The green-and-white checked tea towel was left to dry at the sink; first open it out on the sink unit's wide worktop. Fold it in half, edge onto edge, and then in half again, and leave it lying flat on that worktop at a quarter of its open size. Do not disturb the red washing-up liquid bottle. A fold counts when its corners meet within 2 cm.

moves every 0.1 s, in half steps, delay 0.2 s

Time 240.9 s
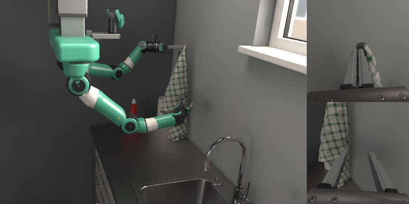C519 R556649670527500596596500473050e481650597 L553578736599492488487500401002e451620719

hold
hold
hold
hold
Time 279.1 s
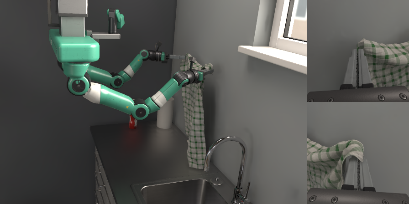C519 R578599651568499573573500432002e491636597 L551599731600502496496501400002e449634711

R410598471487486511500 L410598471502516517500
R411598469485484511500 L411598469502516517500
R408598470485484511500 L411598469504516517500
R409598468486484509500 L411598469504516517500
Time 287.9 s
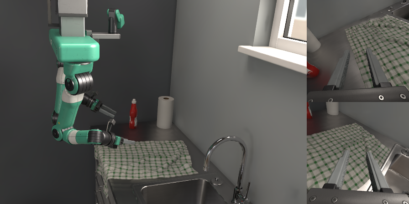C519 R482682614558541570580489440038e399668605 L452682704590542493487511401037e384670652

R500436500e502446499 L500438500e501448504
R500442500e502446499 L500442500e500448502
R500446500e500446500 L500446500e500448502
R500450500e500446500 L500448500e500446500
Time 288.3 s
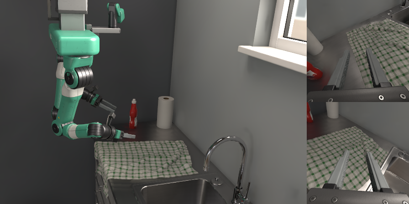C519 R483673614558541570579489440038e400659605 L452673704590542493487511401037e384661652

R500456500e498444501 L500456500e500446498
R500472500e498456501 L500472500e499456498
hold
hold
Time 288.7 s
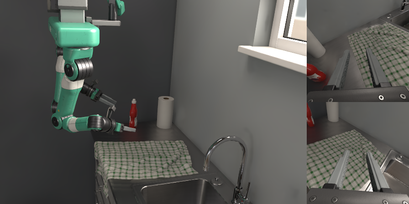C519 R483665614558541570580489440038e399650605 L452665704590542493487511401037e384652652

hold
hold
B502500500
B509500499
B520500499
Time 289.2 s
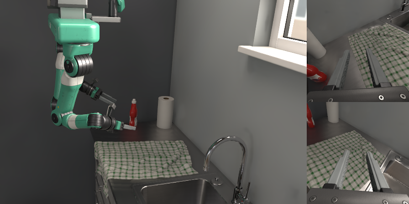C519 R483664614558541570580489440038e399649605 L452664704590542493487511401037e384651652

B533499498
B544499497
B553499496
B560498496
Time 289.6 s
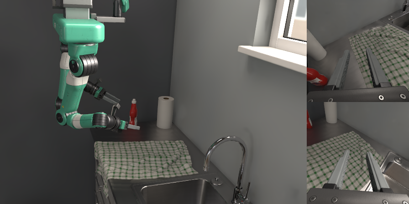C519 R492664617559541570579489440038e411649609 L462664707590542492487511402037e396651656

B564498496
B565498496
B564499495
B561499495
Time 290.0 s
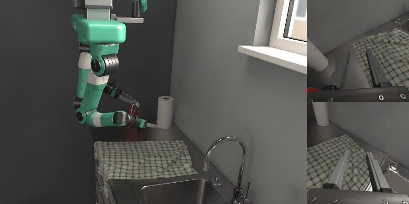C519 R517664625559541569579489439038e437649618 L488664715590542491485511402037e422651665

B555499496
B547499497
B538499498
B527499498
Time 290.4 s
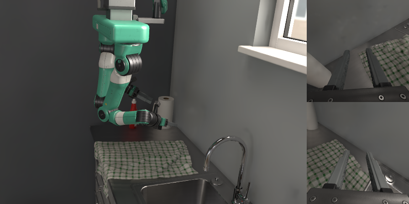C519 R541664632560541569578489438038e459649626 L513664723590542490484511402037e446651673

B515499499
hold
hold
hold
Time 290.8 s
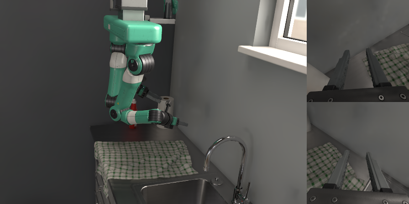C519 R551664635561541568578489438038e467649628 L524664726590542490484511402037e453651676

hold
hold
R502508500498500501500 L504508499501502502500
R506516499495498503496 L513516497501502504497
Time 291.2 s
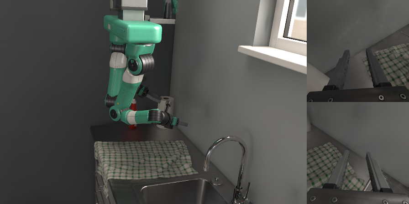C519 R550664635561541568577489438038e466649628 L523664725590542490484511402037e453651675

R511532498492496506500 L524532495502504511500
R517548496488494509490 L535548492503506515500
R524568495484494515500 L546568488503510521493
R528582494479492518494 L557582487504512526489
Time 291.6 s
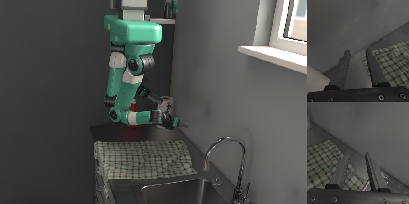C519 R552668634558545568579489440028e467650625 L526669725588546488481511402034e450652678

R530592493477490519500 L563592486506512528500
R533598491475490521500 L569596486507512530497
R535600492473490520500 L570600484507512532500
R535602492472492522500 L572600484505512532500
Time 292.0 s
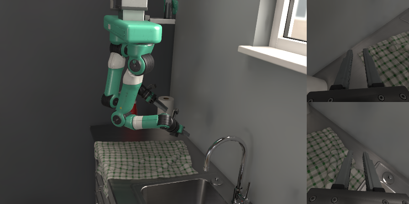C519 R557683633549559565583491445022e472653617 L536683722579559483472510404020e447654689

R533602491474492523500 L572600484505512532500
R533600491474492523497 L570600484505512532500
R533596491476492523500 L568598483505512532500
R533592491476492521500 L565592485505510532500
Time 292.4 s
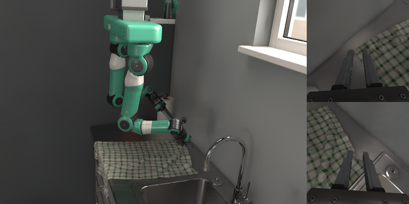C519 R562700632538573557587494451022e481656611 L548700720565573480464506407020e456656701

R529582492479494520500 L557580487504510528500
R522568495482496516500 L548568489503508523500
R515550495487496513500 L535550492502506517500
R511536496490498508500 L524534495501504513500
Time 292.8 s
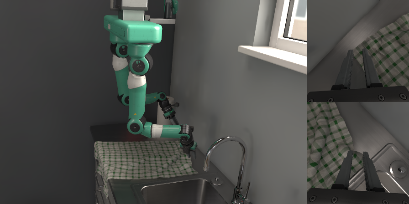C519 R567714631526583549589498455019e492656608 L558714717551583478458502409020e471655708

R507520497 L513518497
hold
hold
hold
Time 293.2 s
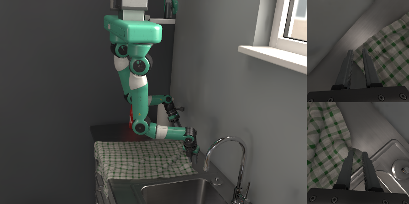C519 R569719631523586545590500456019e495656607 L561719717546586478456500410020e477654709

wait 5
L498502500
hold
hold
hold
hold
R500510500 L500510498
R502522500 L499520496
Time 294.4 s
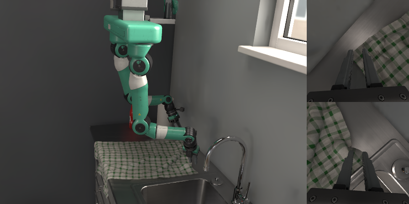C519 R569719631523586545590499455019e495656607 L561719717546586478456500410020e477654709

R502538500 L496538491
R502552500 L494552490
R502556500 L494558490
R502552500 L497552493
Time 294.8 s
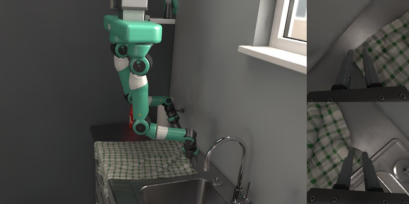C519 R569723631523586546590500455019e497656607 L561723716546586477456500410020e478654709

R500540500 L499540496
R500528500 L500526500
R500516500 L500514502
hold
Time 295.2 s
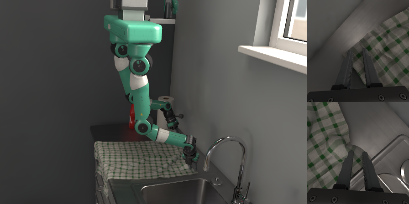C519 R569731631523586546590500456019e499656607 L560731715546586477456500410020e480653710

hold
L498502500
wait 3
R500502500
R500504500
L498504500
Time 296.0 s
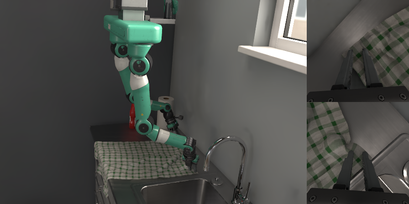C519 R569732631523586545590499455019e499656607 L560732715547586478456500410020e480653710

hold
R501504502 L500504502
R505504505 L499502506
R510504509 L499502512
R517504516 L498502518
R524504522 L498502526
R531504526 L498502533
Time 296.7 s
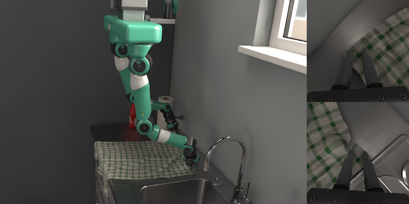C519 R571732632523586545590499455019e501656607 L560732716547586477456500410020e480653711

R534504529 L499502537
R538504532 L499502539
R537502533 L499502539
R537502533 L499502541
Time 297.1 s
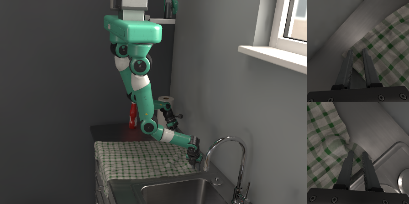C519 R576732636523586545589499455019e506655608 L560732721547586477456500410020e482652713

R537502533 L499502541
R538502532 L499502539
R538504532 L498502536
R534504529 L498502534
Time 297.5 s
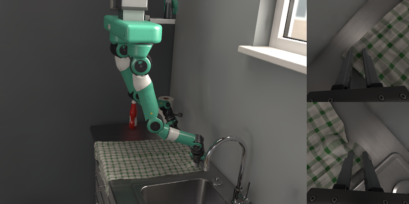C519 R583732642523586545590499455019e514653609 L560732728547586477456500410020e484651716

R529504525 L498502533
R522502522 L498502526
R517504516 L499502520
R512504511 L499502512
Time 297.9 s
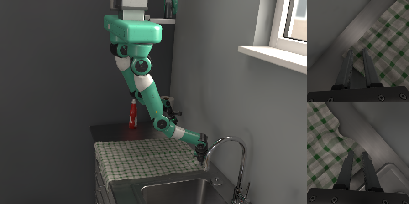C519 R588732645523586545590499455019e520651611 L560732733547586477456500410020e486649719

hold
hold
hold
hold
